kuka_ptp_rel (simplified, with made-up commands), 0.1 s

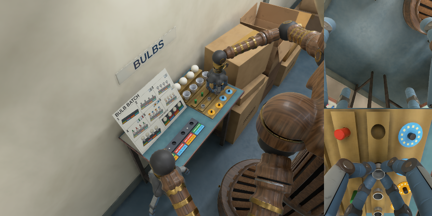R joints 55 70 -106 113 65 -84 -74, 583 -213 39, 0 0 -100, -72 69 0, 19, tips 0 -19 179, 21 0 178, 0 20 179, -18 0 179. L joints -66 -66 102 139 82 -115 111, 318 538 262, 0 0 -100, 0 -100 0, 195, tips 0 110 179, 110 0 179, 0 -110 179, -110 0 179. Torso joints 356. Base. Camera 52 723 1219, 48 -40 -78, -74 -66 -11

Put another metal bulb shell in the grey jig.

R: PTP_REL {A1 -0.51, A2 0.43, A3 0.94, A4 0.58, A5 0.75, A6 -0.83, A7 0.67}
R: GRIP(4.8)
